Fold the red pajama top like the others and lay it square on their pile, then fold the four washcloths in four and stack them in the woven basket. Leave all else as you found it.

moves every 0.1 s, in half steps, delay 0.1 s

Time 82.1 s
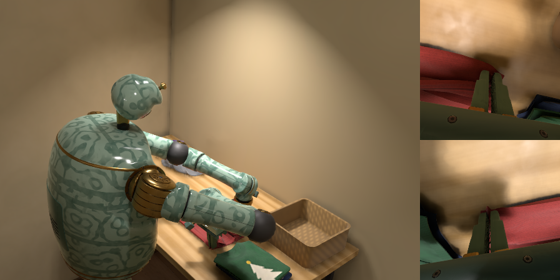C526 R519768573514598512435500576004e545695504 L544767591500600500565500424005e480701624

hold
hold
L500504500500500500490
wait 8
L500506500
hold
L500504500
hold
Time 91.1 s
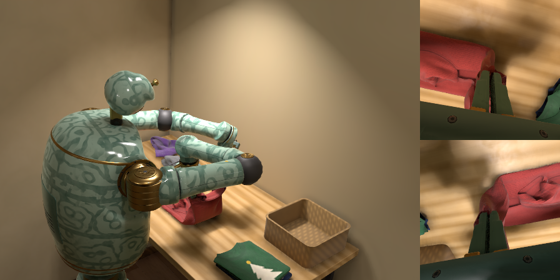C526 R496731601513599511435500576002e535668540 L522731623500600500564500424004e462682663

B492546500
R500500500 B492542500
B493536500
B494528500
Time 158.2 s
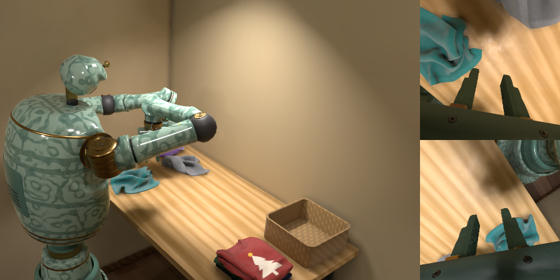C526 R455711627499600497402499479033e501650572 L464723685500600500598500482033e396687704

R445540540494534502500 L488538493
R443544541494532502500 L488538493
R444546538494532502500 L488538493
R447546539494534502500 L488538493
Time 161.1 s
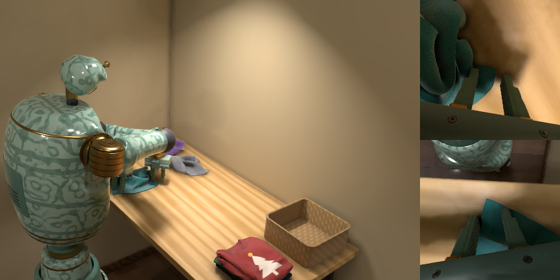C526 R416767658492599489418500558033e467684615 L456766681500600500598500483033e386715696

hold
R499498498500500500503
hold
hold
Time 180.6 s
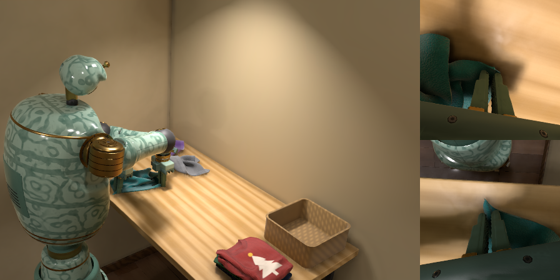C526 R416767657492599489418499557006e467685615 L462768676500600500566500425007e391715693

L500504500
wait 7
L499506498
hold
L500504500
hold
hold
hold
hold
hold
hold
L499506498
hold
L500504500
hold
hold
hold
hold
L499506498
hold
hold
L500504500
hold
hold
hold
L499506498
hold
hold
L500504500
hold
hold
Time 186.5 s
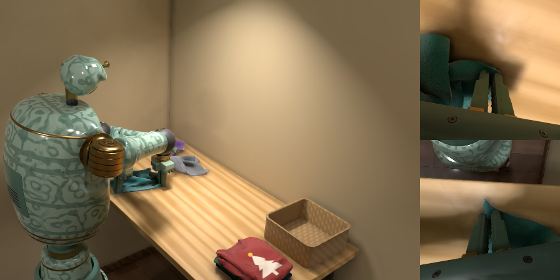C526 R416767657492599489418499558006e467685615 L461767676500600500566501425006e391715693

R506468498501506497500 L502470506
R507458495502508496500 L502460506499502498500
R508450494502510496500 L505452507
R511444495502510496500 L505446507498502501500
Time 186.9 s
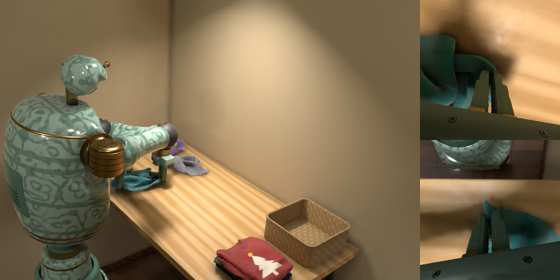C526 R418760657493599491421501562006e469679615 L462760677500600500566500425006e392712695

R515440494502510496500 L507440507498504501500
R516436492502512496500 L510436508500504500490
R519434489502510496500 L513436505
R523434487502506496500 L516436506
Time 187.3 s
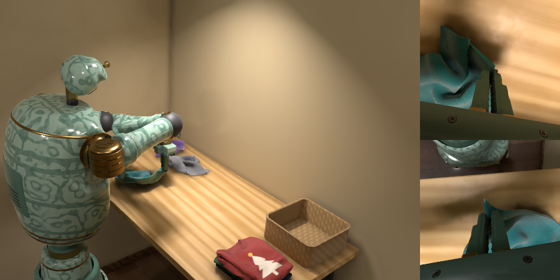C526 R421746655496600494427501568006e473667613 L464747679500600499564500423005e394704698

R526436485502506496500 L519436504
R526436482502506496500 L523436501
R526438482503506498500 L524436500
R528438481505506497500 L525436498
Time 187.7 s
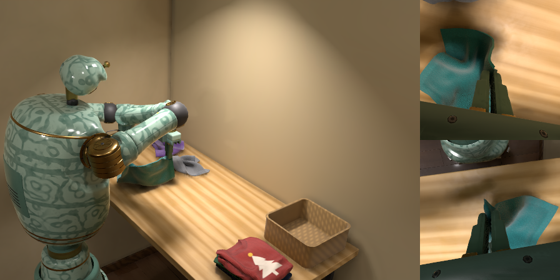C526 R426731652498600497430501571006e477655608 L468732680500600499564500423005e400694700

R527438479502506496500 L522436497
R524436479502506496500 L521434495
R524438479501502497500 L517436493500498500500
R524436479500498500500 L517436493500494500500
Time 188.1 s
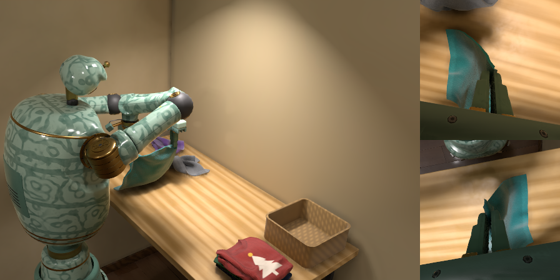C526 R432717647500600500433500574006e482643600 L473718679500600499564500423005e405683698

R523438477500496500500e516470463 L517434493500494500500
R523440477 L516436492500494500500
R521442478500498500500 L515440490502494499500
R519448478498496501500 L513446491
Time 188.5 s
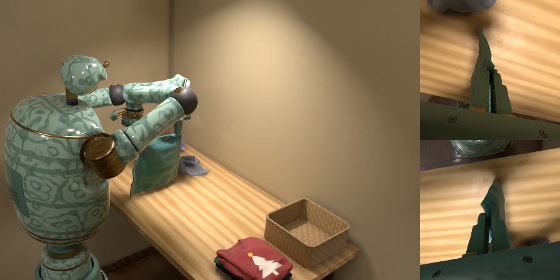C526 R438703642500600500432500573006e485636591 L477704677500600499568500427005e410671696

R516454482 L512452492500496500500
R514462485499498498500 L507458493500496500500
R511470488 L505466494500496500500
R508476490 L504476495
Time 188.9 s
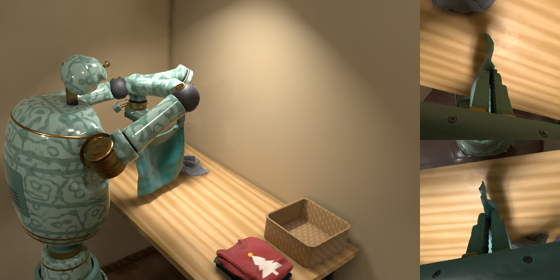C526 R441694638500600500430500571006e487630583 L479694676500600500570500428005e412662692

R503486493 L502486496
hold
hold
R500500500
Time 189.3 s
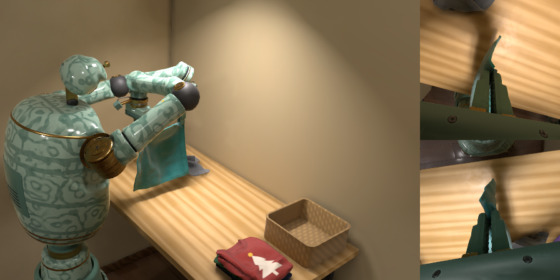C526 R442691637500600499430501571006e487628581 L480691675500600500570500429005e413660691

hold
hold
hold
hold
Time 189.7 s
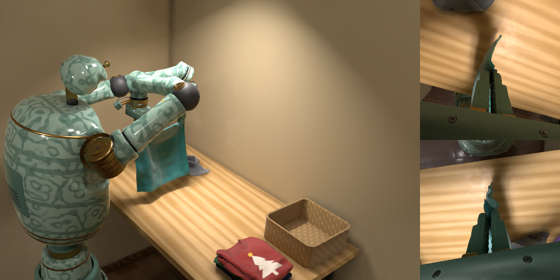C526 R442691637500600499430501571006e487628581 L480691675500600500570500429005e413660691

hold
hold
hold
hold
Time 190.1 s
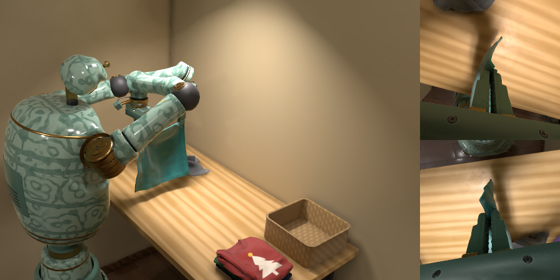C526 R442691637500600499430501571006e487628581 L480691675500600500570500429005e413660691

hold
hold
hold
hold
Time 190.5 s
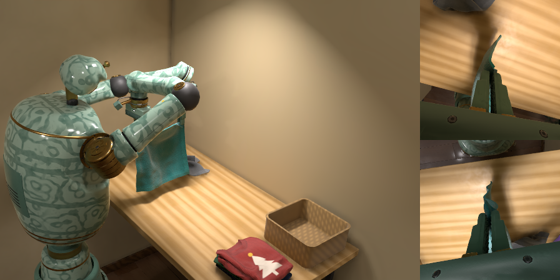C526 R442691637500600499430501571006e487628581 L480691675500600500570500429005e413660691

hold
hold
hold
hold
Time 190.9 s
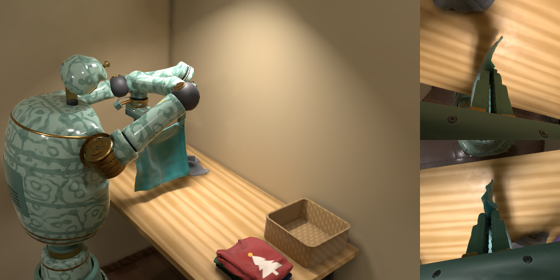C526 R442691637500600499430501571006e487628581 L480691675500600500570500429005e413660691

hold
hold
hold
hold
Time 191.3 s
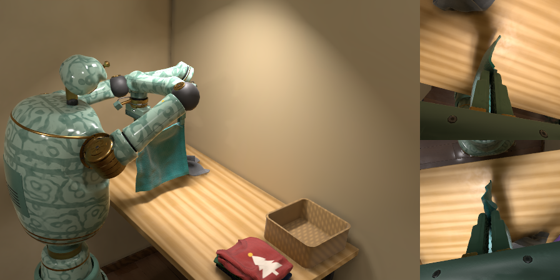C526 R442691637500600499430501571006e487628581 L480691675500600500570500429005e413660691

hold
hold
hold
hold
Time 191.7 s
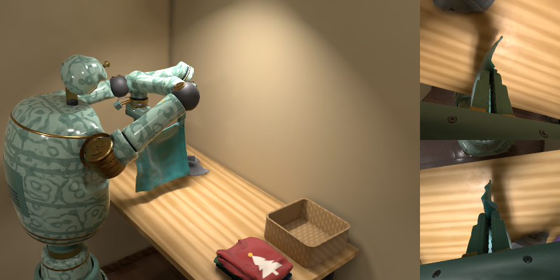C526 R442691637500600499430501571006e487628581 L480691675500600500570500429005e413660691

hold
hold
hold
hold
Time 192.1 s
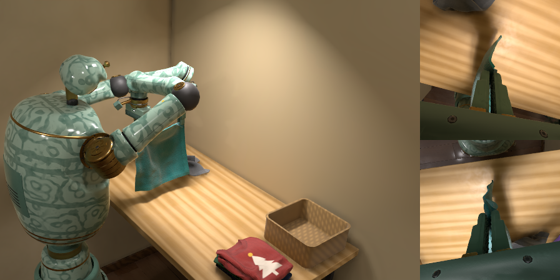C526 R442691637500600499430501571006e487628581 L480691675500600500570500429005e413660691

hold
hold
B501494500
B503482501
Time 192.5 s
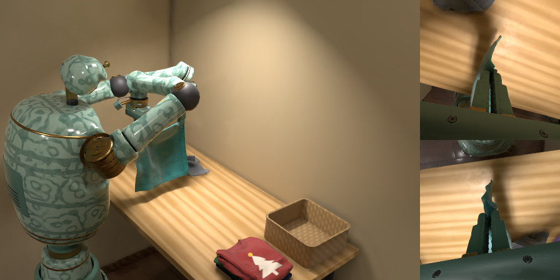C526 R442691637500600499430501571006e487628581 L480691675500600500570500429005e413660691

B506469501
B509458501
B510450501
B511444502
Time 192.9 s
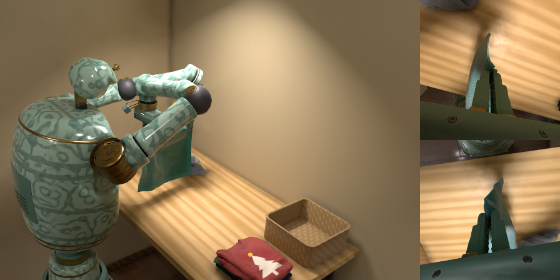C526 R454691627501600499430501571006e497628573 L492691665500600500571500429005e423660683

B511441502
B512440502
B511442502
B510448502
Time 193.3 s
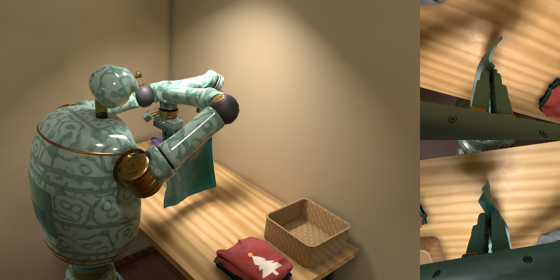C526 R474691611500600499429501571006e517628557 L512691649500600500571500430005e442660666

B509456501
B507466501
B504479501
B502491500
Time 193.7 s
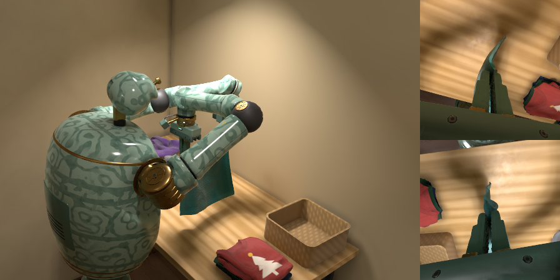C526 R489691599500600499429500570006e533628545 L526692637499600500571500430004e458660653

hold
hold
hold
hold
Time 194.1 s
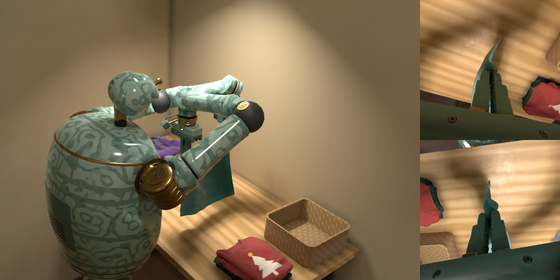C526 R489691599500600499429501570006e534628543 L526691637500600499571500430004e459660652

hold
hold
hold
hold
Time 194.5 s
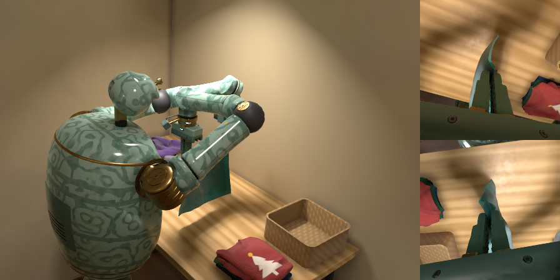C526 R489691599500600499429501570006e534628543 L526691637500600500571500430004e460660652

hold
hold
hold
R501500494500494500500 L494498502500494500500
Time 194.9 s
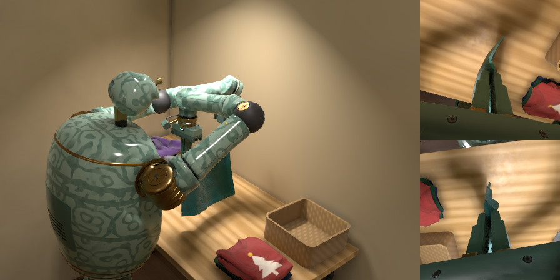C526 R489691599500600499429501570006e534628543 L526691637500600500571500430004e459660652

R503500491500490500500 L489500505500488500500
R505498489500486500500 L484500508500486500500
R505500487501482502500 L481500511500482500500
R506502484501478502500 L476500511500478500500
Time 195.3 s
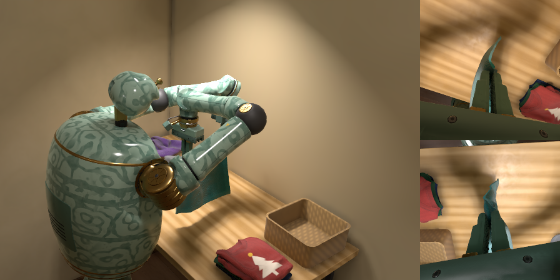C526 R490691597500600499423501564006e536629542 L524692639500600500577500436004e457659654

R506502481500474500500 L472500512500474500500
R508500480500470500500 L466500511500470500500
R510502479500468500500 L460502508500468500500
R510504476500468500500 L456502506500468500500
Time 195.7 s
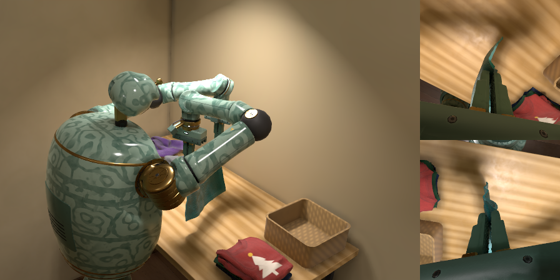C526 R492692593500600500411500546006e539632539 L517692641500600500589500454004e451658660

R510504476500468500500 L452502504501468502500
R509504477500466500500 L450504501501466502500
R510504479500466500500 L448504499498466501500
R509506482500466500500 L446506496498468501500
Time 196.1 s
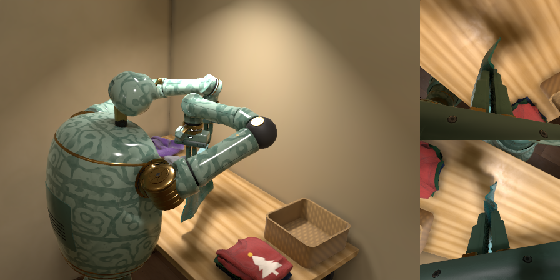C526 R494693588500600500402500522006e543636535 L507693642500600501598500478004e442655666

R508508483500468500500 L447506493500468500500
R508508483500468500500e516530492 L444506489500466500500
R509508484500466500500e517528489 L442508486498466501500
R507510486500466500500e515526490 L443508483498466501500
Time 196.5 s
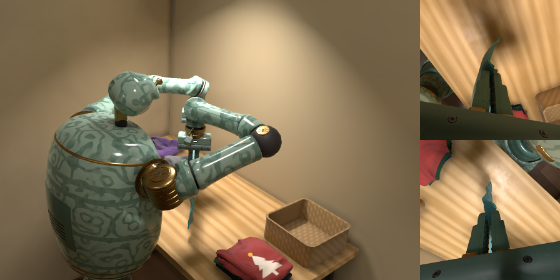C526 R496695584500600500400500497006e547642532 L494695640501600500600499504004e432653672

R507510488500468500500 L442508482501466502500
R507510488500468500500 L442510479501468502500
R505512489500466500500 L440512476498468501500
R503512493500466500500 L441510475498466501500
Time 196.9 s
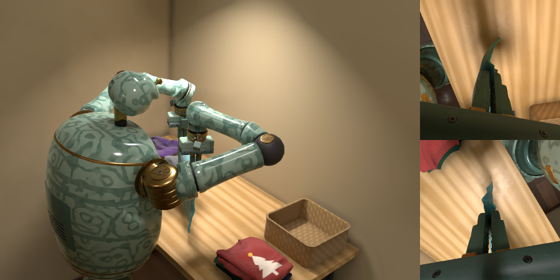C526 R498697582500600500404500471006e549647531 L481698636500600500596500529004e422650675

R501512494500468500500 L443512473500468500500
R501512494500472500500 L446510471500470500500
R499512496500474500500 L451510471499472503500
R499510498500476500500 L459510475499478503500
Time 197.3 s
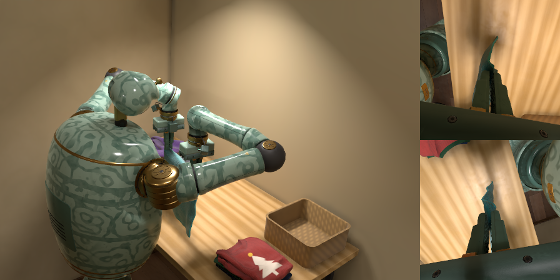C526 R499700581500600500414500450006e551653531 L469700630501600500586499551004e413648676

R499508498500480500500 L465508478500480500500
R499506498500484500500 L472506483500484500500
R498506497500488500500 L478506486500488500500
L489502491
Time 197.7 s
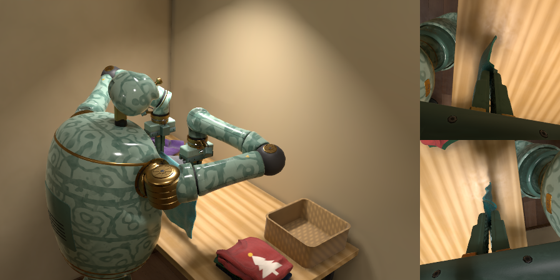C526 R498702580500600500422500437006e551656531 L462702626500600500578500562004e410646676

L495500496
hold
hold
L500498500
